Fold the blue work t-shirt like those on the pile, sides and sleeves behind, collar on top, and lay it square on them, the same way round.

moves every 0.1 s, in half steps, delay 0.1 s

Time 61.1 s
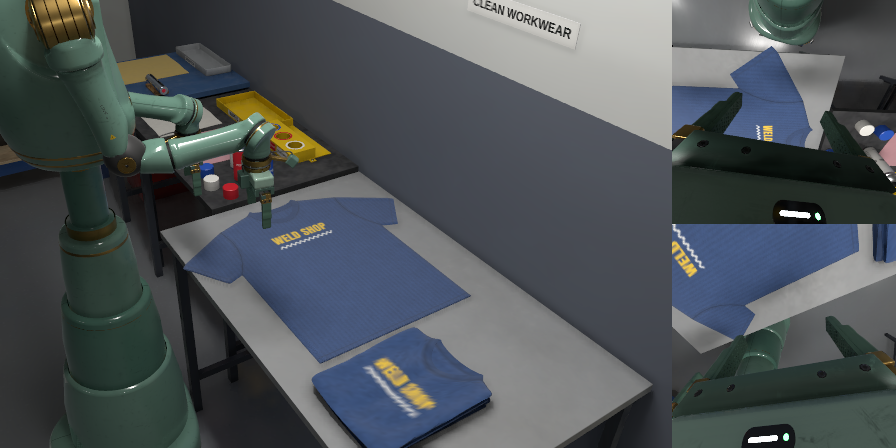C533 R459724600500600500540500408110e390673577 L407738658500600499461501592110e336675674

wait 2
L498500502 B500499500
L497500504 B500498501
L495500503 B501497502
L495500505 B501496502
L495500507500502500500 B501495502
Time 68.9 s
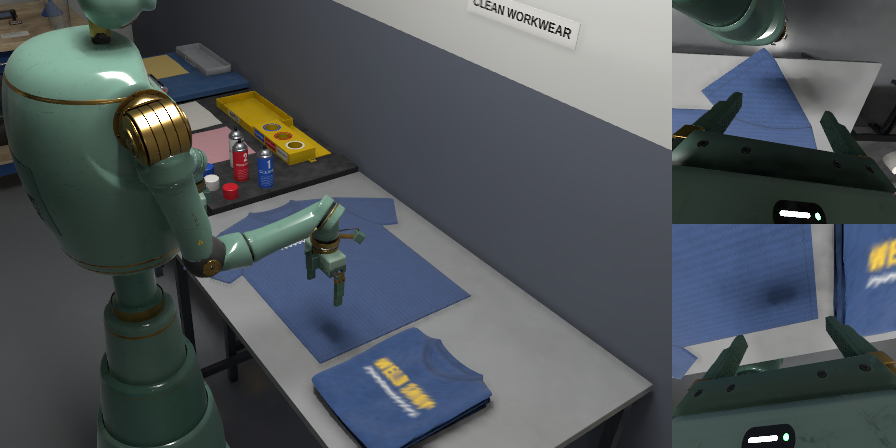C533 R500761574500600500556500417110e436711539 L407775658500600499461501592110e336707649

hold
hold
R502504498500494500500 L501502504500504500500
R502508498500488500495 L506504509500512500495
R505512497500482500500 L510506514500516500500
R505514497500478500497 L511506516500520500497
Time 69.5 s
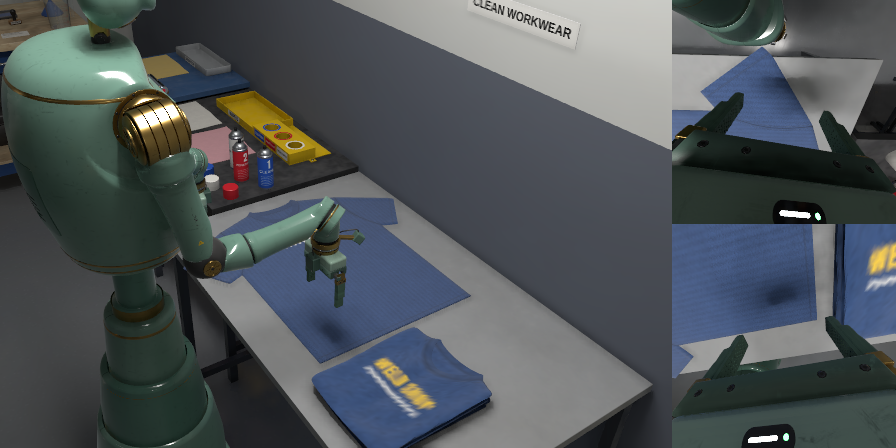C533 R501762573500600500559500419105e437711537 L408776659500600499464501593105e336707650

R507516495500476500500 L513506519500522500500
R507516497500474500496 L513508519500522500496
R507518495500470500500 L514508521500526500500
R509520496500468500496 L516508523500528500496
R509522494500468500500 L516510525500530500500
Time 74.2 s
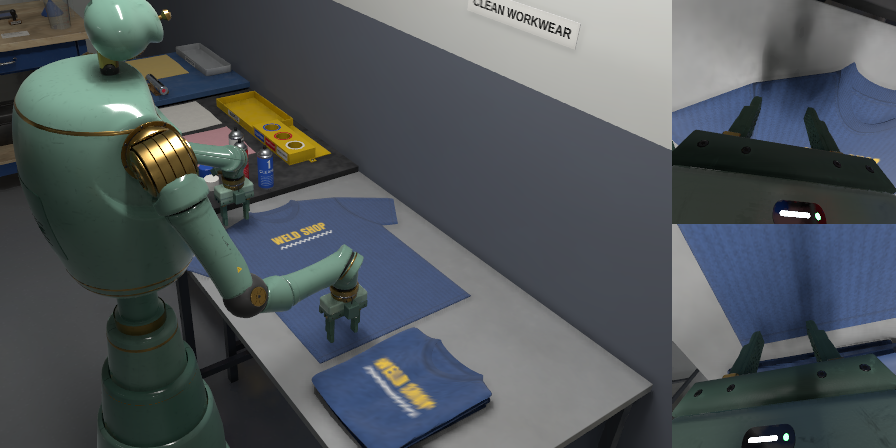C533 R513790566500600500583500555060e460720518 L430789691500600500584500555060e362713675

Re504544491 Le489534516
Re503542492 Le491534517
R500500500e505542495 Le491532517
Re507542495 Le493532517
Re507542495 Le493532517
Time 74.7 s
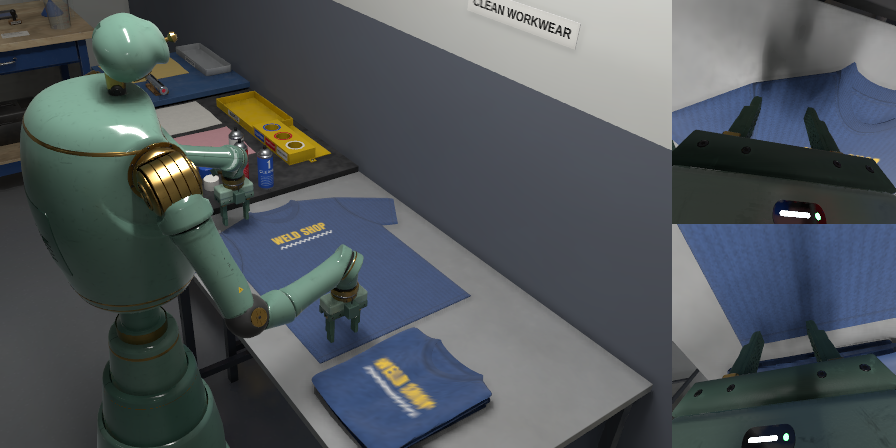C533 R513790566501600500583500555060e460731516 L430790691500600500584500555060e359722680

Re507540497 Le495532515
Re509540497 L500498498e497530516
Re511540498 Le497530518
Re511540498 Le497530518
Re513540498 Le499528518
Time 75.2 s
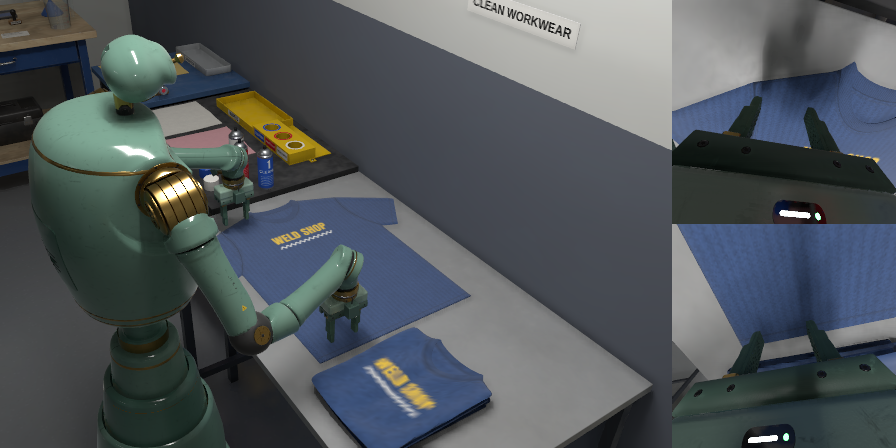C533 R513790566501600500583500556060e462742514 L430789691500600500584500555060e357730684

Re514538499 L500502500e500528520
Re519536497 Le500526520
R500500500500500502500e521534496 Le500526520
Re524532492 Le502526521
R500502500e524526490 Le502524521
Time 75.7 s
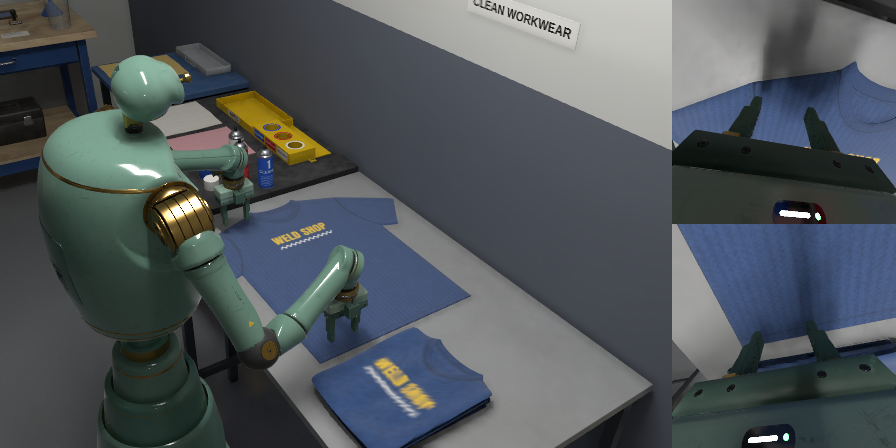C533 R513790566501600500583500556060e466752513 L430790691500600500584500555060e357737689

Re524518490 L500500498e503518517
Re520512489 Le502512513
Re518510491 Le502512511
hold
Re511506494 L500502500e501508508
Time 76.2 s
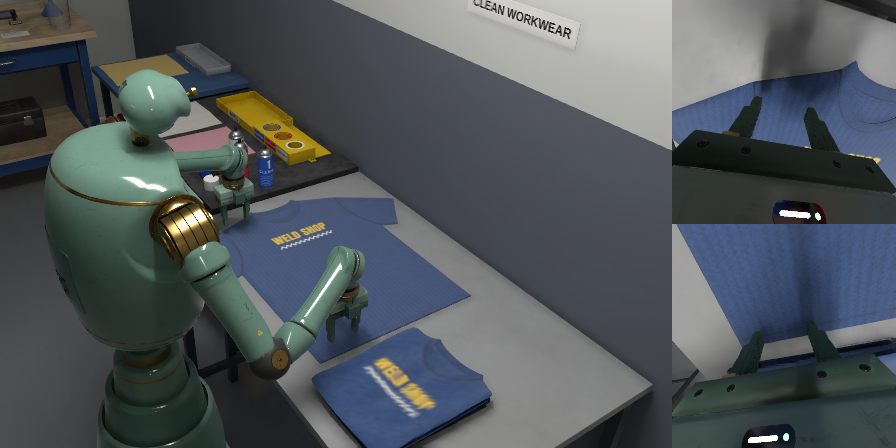C533 R513790566500600500583500556060e472757511 L430790691500600500584500555060e357742693

Le501506506
R498504500
hold
hold
hold
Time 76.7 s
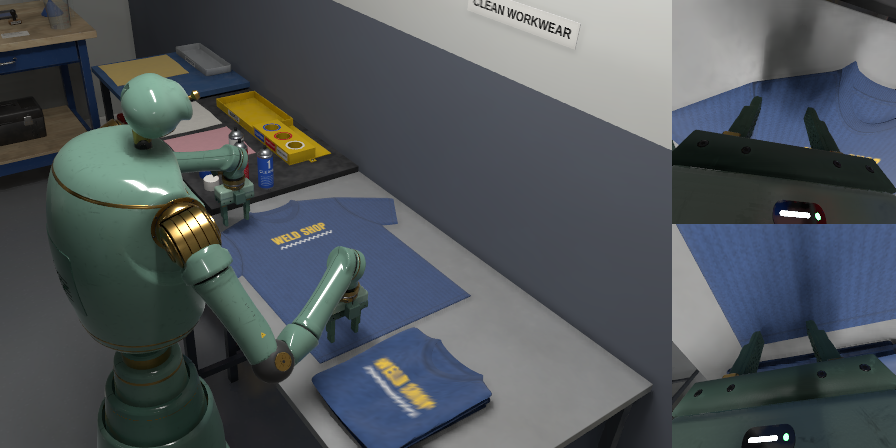C533 R513790567500600500583500556060e473758510 L430790691500600500584500555060e358743695

R500502500e503500496 L500504500
R500508500e503498494 L498508500
R500510498e501498494 L498512500
R498510500e499498494 L500512500
R498512500e497500495 L500512500
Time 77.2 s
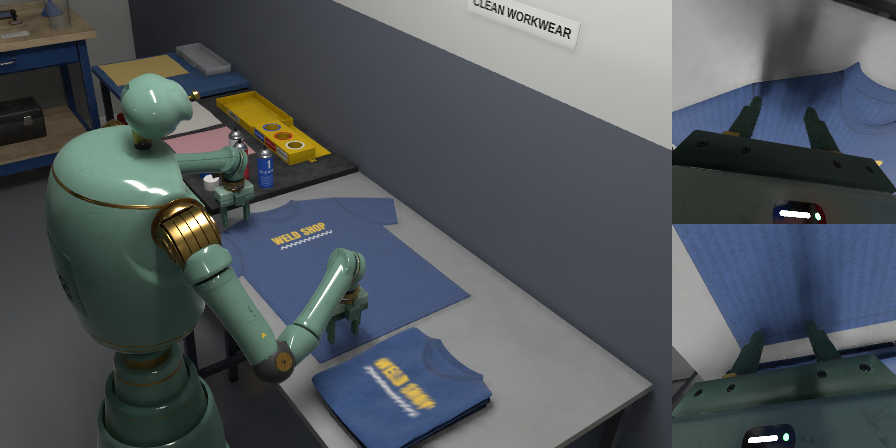C533 R513792566500600500583500556060e474758509 L430792691500600500584500555060e357743694

R500512500 L498510500
R500512500 L498512500
R498510500 L500512500
R498510500502502500500 L500512500500498500500
R500510500 L498510500
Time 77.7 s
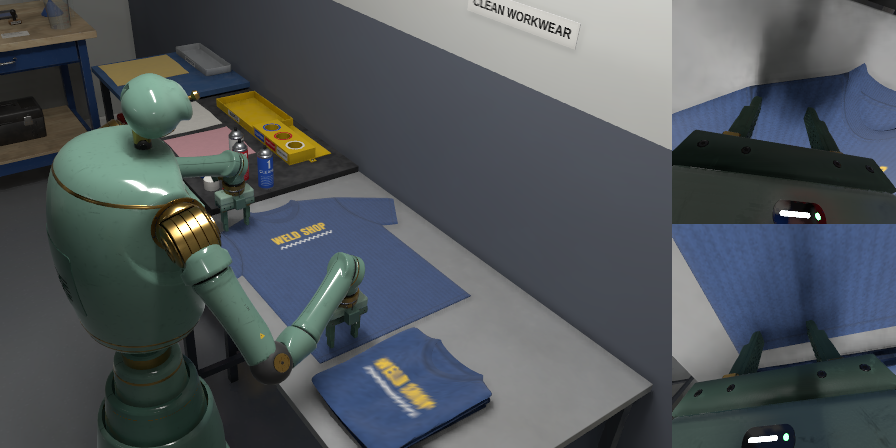C533 R513795567500600500583500556060e473758509 L430795691500600500584500555060e357745693

R500512500 L498510500
R500510500 L498512500
R498510500 L500512500
R498510500 L500510500
R500500500 L500498500
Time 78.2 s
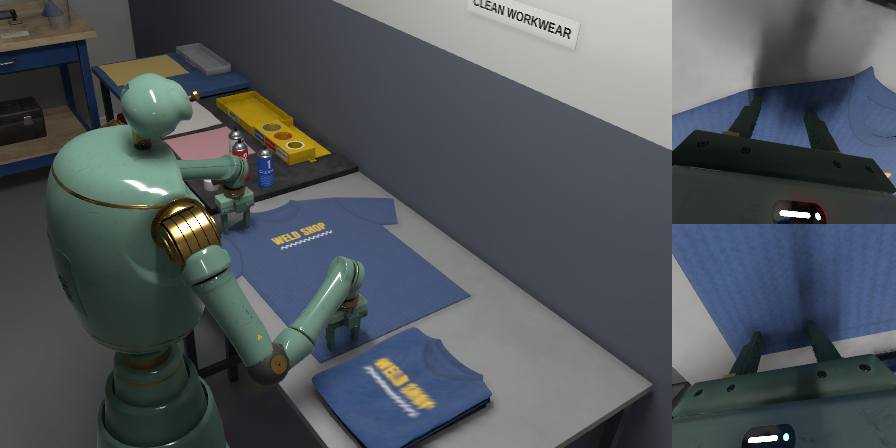C533 R513797567500600501584500555060e471760509 L430798691500600500583500556060e357746692

hold
R500500500 L500498500
hold
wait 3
L500500500
R498502498 L500502500
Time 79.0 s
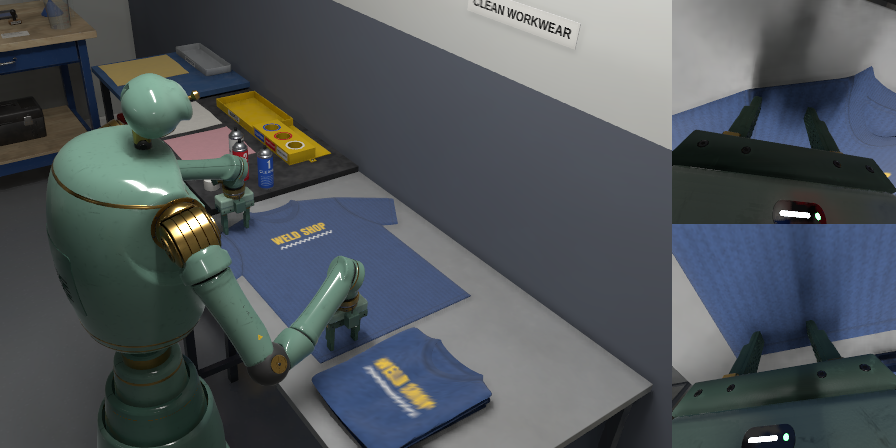C533 R513797567500600500584500555060e471759509 L430798691500600500583500556060e357746692

L500504498
R500502500 L500504498
R496504497 L496504497
R491502494 L491504494
R486502489 L486504489
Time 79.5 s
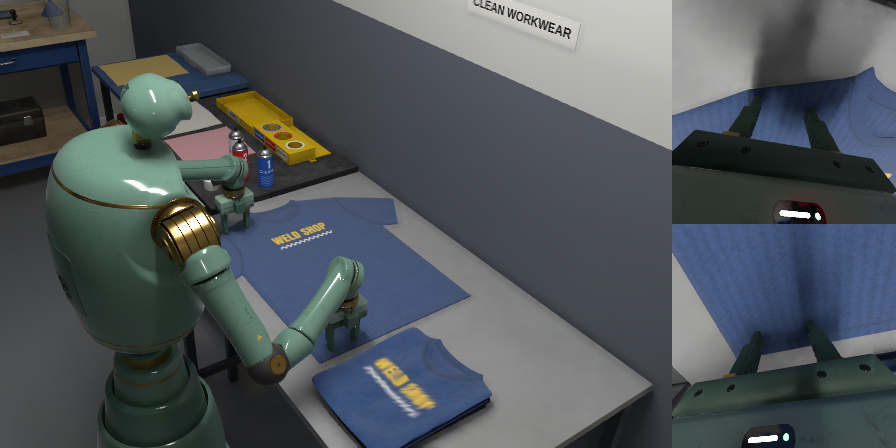C533 R512797566500600501584500555060e471759509 L430798691500600500583500556060e357746691

R482504489 L482504487
R480502486 L480504486
R480502486 L478504486
R478502486 L476504486
R475502483 L475504483
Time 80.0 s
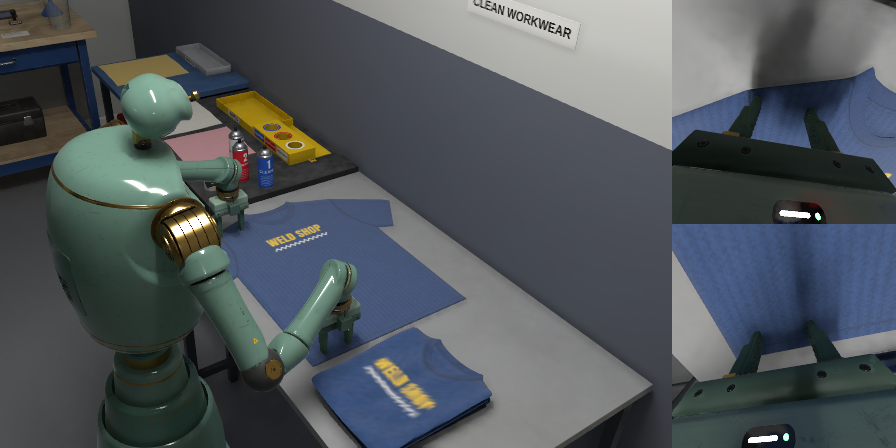C533 R508797564500600501584500555060e468759505 L426798688500600500583500556060e353745692

R473502483 L473504483
R473502483 L471504482
R475504483 L473504483
R475502481 L473504481
R473502481 L473504481
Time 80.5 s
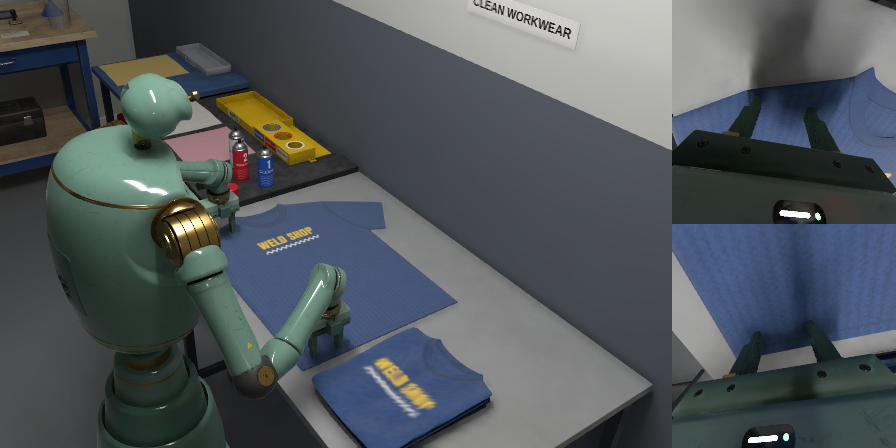C533 R502797559500600500584500555060e465758499 L419798684500600500583500556060e347743692

R473502483 L473504481
R475502483 L475504483
R477504484 L475504483
R478502486 L476504486
R480502488 L478504486
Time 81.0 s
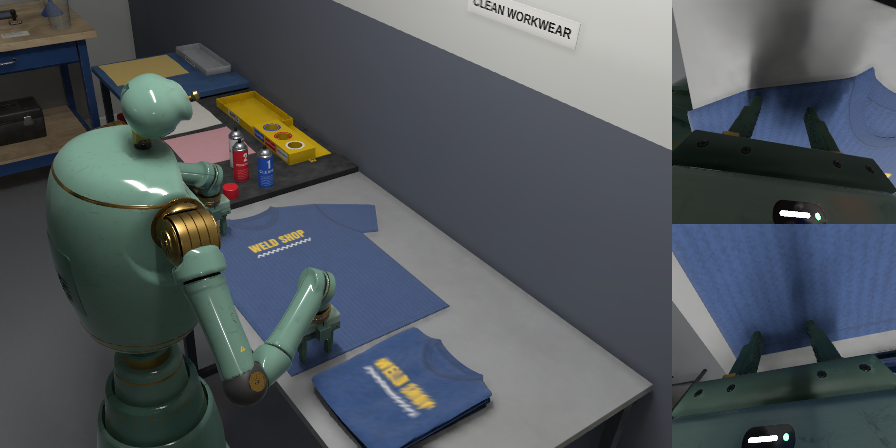C533 R496797555500600500584500555060e461757493 L413798680500600500583500556060e341741692

R482504489 L482504489
R486502489 L484504489
R489502492 L489504492
hold
hold
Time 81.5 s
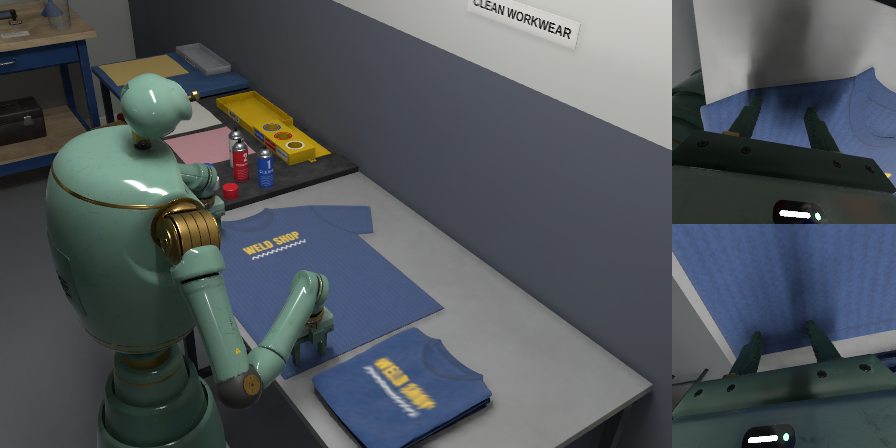C533 R492797553500600500584500555060e458755489 L409798677500600500583500556060e338739692

hold
hold
R504486503 L502488502500502500500
R509472506 L505472505
R514468511 L510466510
R518476511 L516472513500500502500
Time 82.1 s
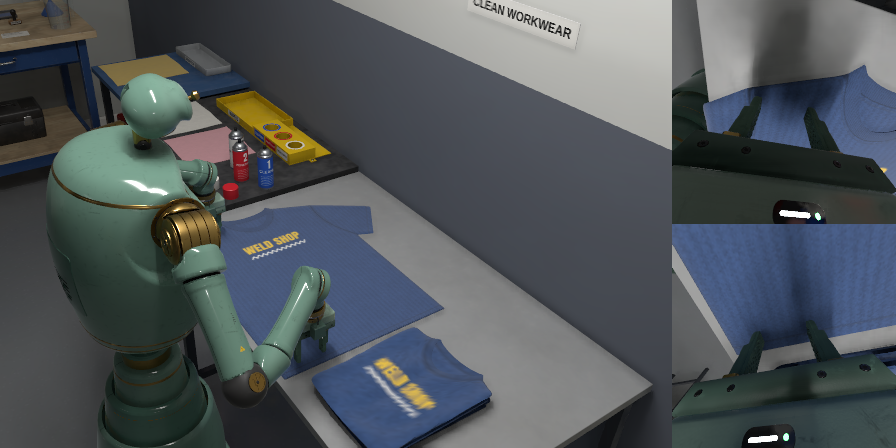C533 R493794553500600500584500555060e461754489 L410794678500600500583500555060e338738693

R525482517e531496520 L523480516
R535484523e533498528 L533484522
R544486528e538500535 L541486530
R551488532500498500500e539500542 L548486535
R558490537e540500550 L556488541
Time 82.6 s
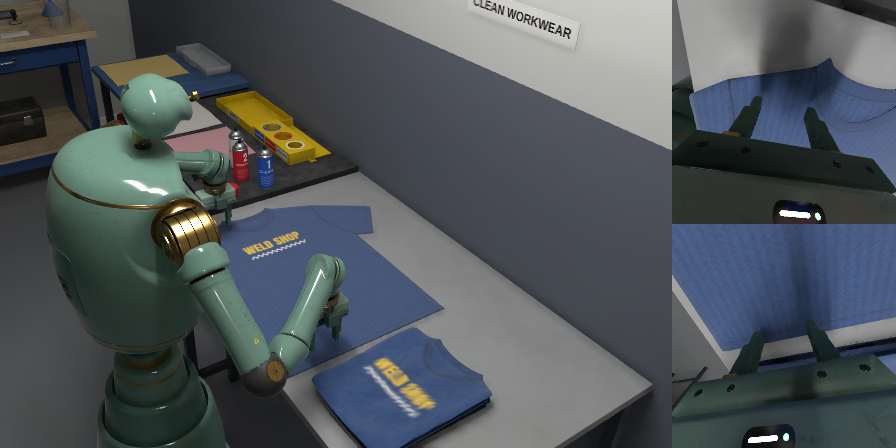C533 R502789559500600500584500555060e470752494 L418790684499600500584501555060e346738696

R564490542e538500558 L561488546
R567492545e542498560 L566492549
R569494545e545488557 L568494549
R571496543 L568496549
R569498543500500498500 L566496549
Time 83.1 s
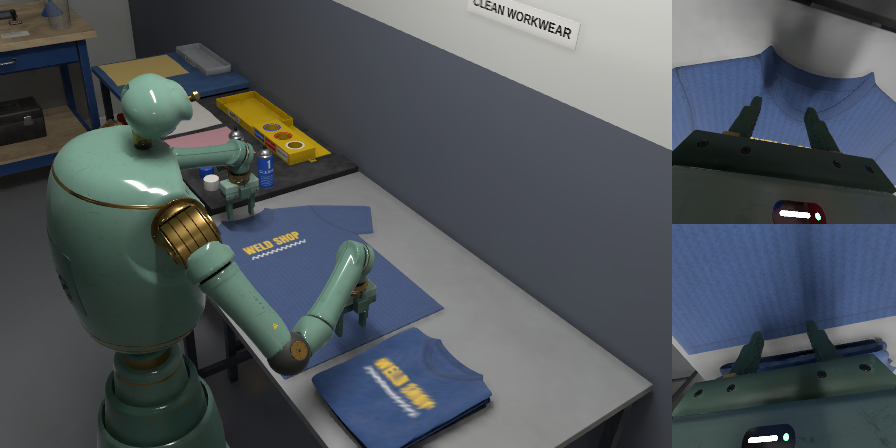C533 R519787570499600500583501555060e482751509 L435787696499600499584501555060e362741696

R567502545 L566500549
R567504545 L564504548
R567506543 L562506548
R566506540e517488574 L563508546e570500482
R560508537 L559510543e571496480
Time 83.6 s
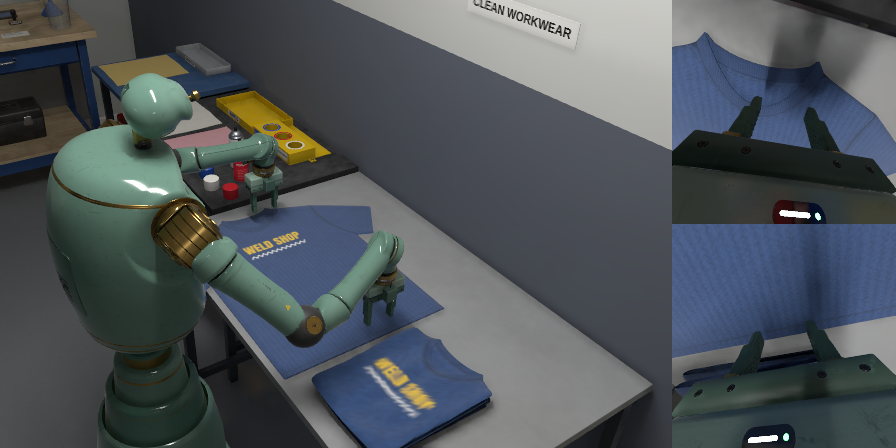C533 R537788581499600500583501555060e489748527 L452788709499600499584502555060e380741695

R556512537 L554512540
R551512532 L548512537
R546512527 L543514532
R539512521499500496500 L535514529
R531514518 L528516523
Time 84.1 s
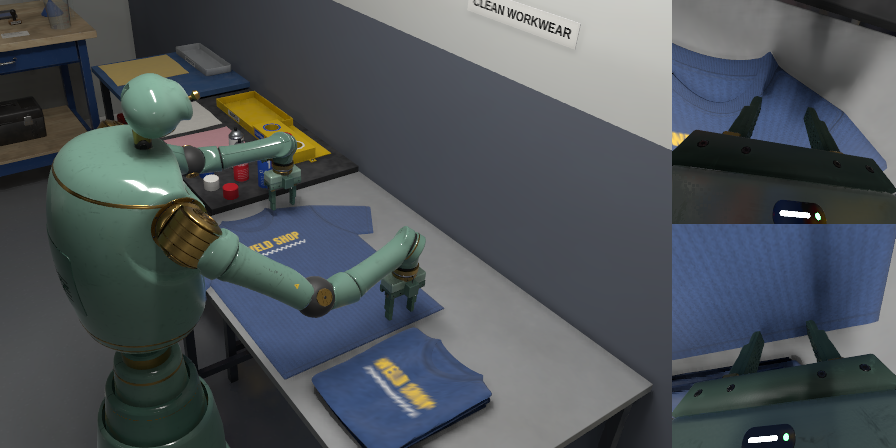C533 R551791590498600500583501555060e494741543 L465791718499600499584502555060e398737690

R526522515 L521522520
R521526510 L516526515
R511518506 L508518510
hold
hold
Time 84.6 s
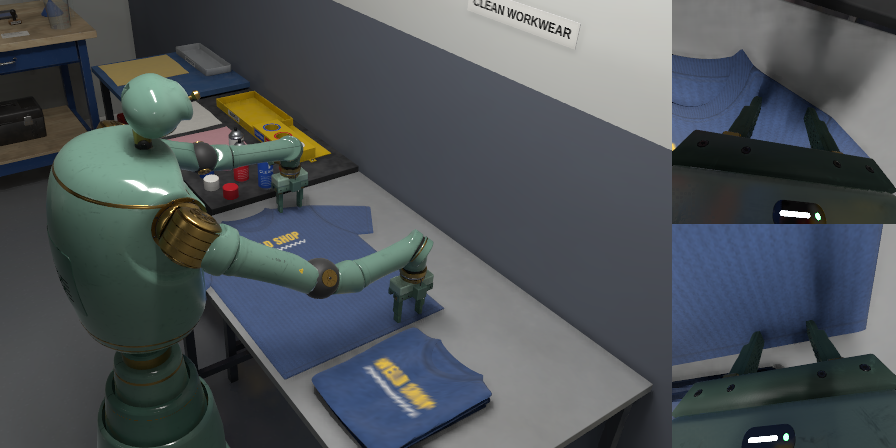C533 R556796593499600499584501555060e496735552 L470796722499600499584501555060e407732687

R498500498
hold
hold
R498500500 L500500498500498498500
R498502500502498500500 L503504494
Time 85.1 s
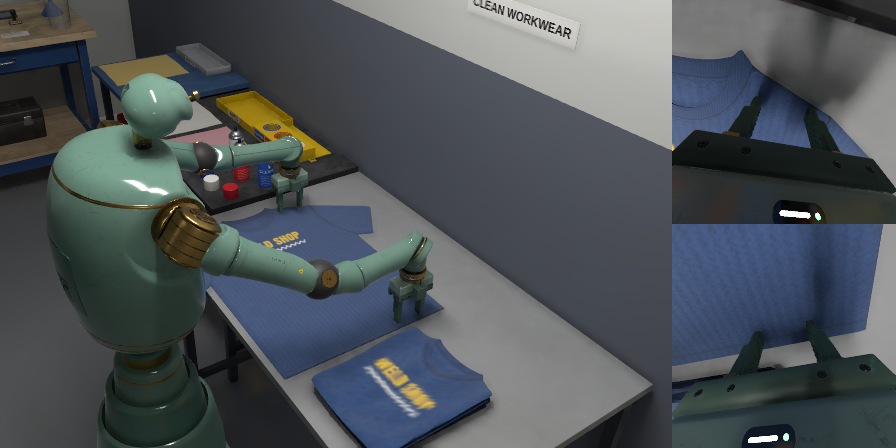C533 R556796593500600500584500555060e496735552 L470796722499600500584501555060e407732687

R500506498 L503506494
R500506498 L501506496
R500506500 L500504498
R498506500 L498506500
L500506500
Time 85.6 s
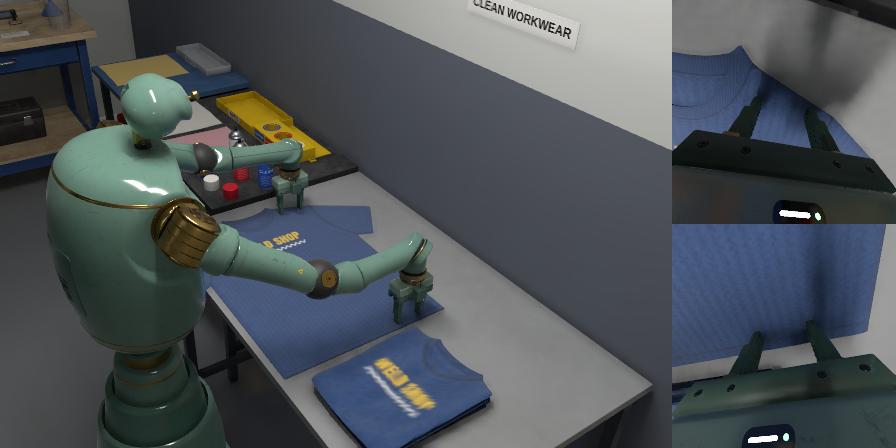C533 R556797593500600500583500556060e496735552 L470798721500600500583500555060e407733687

L500506500
R498506500500500500494 L500508500500500500494
L500506500
hold
hold
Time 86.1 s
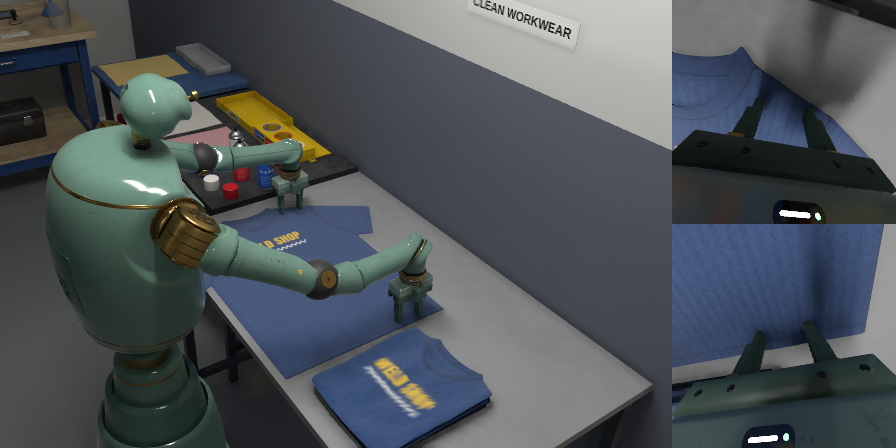C533 R556797593500600501583500556054e496735552 L471798721500600500583500555054e408732686

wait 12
R500508500
hold
R498506500
hold
hold
hold
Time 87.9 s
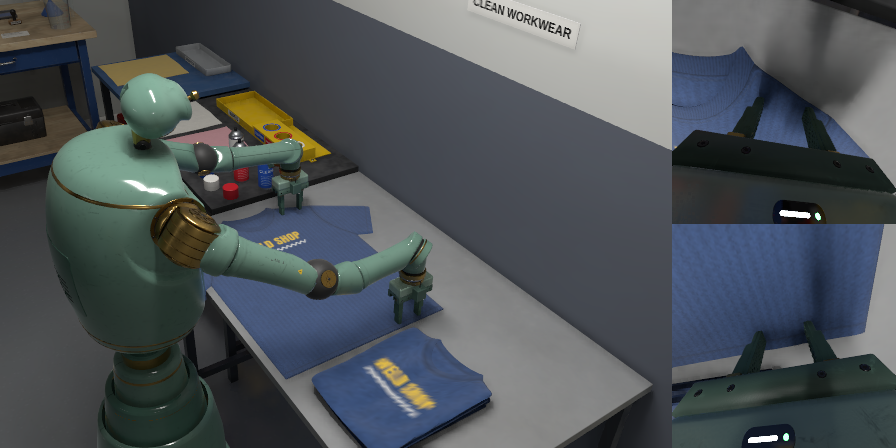C533 R556797593500600501583500556054e496735552 L471798721500600500583500555054e408733686

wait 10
R500508500
hold
R498506500
hold
hold
hold
hold
hold
hold
hold
hold
hold
R500508500
hold
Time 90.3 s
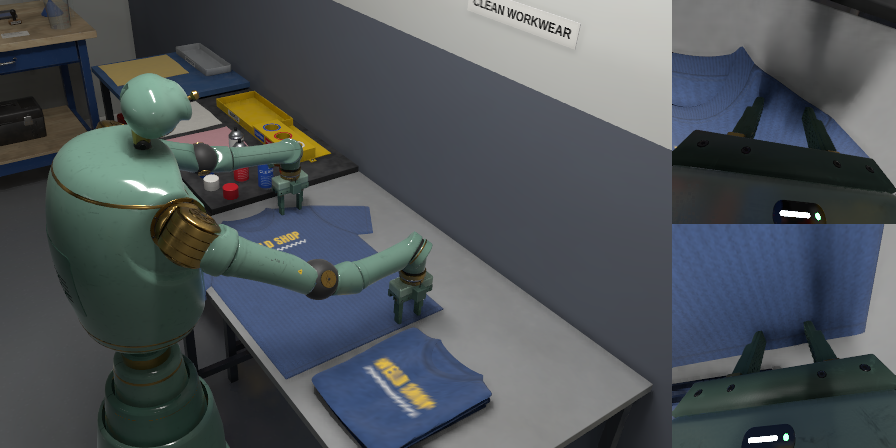C533 R556797593500600501583500556054e496735552 L471798721500600500583500555054e408733686

R498506500
hold
L498508500
hold
R500506500500500500494 L498506500500500500494
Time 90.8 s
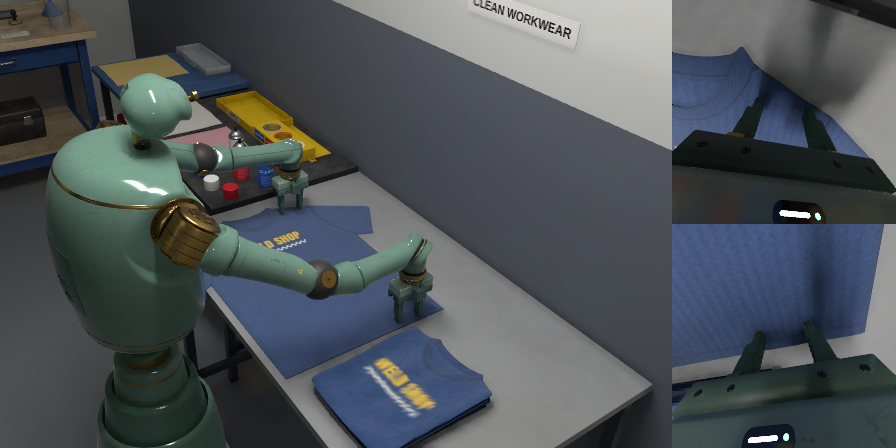C533 R556797593500600501583500556054e496735552 L471798721500600500583500555054e408733686

hold
hold
R498508500
hold
R498506500
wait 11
R498508500
hold
R498506500
L500508500
hold
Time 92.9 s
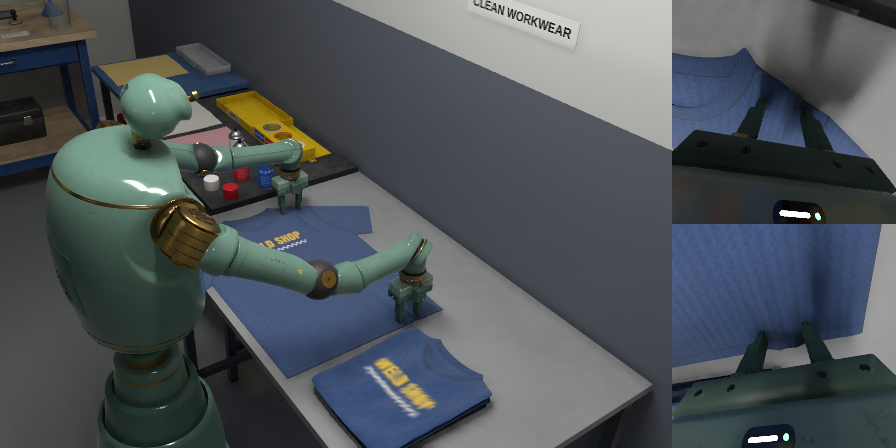C533 R556797593500600501583500556048e496735552 L471798721500600500583500555048e408733686

L498506500
hold
hold
hold
hold
hold
hold
R498508500
hold
R498506500
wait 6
L500504500
hold
L500506500
hold
hold
R498508500
